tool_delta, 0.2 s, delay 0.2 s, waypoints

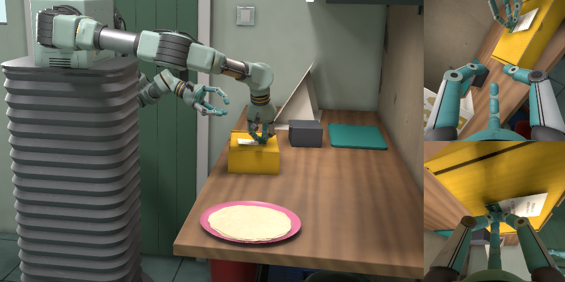R 173 469 1666, 14 91 39, -68 -20 71, 0, tips 0 -1 144, 3 8 146, -7 5 147. L 44 414 1846, 86 32 -40, -50 37 -79, 37, tips 0 27 147, 23 -13 147, -23 -14 146. Base. Camera 558, 0 28 96, 100 -2 0

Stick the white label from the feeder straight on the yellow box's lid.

R499503494500501500539t500519485i473479474m529481473 L500500501500500500499t500500500i500500500m500501501 B500500500
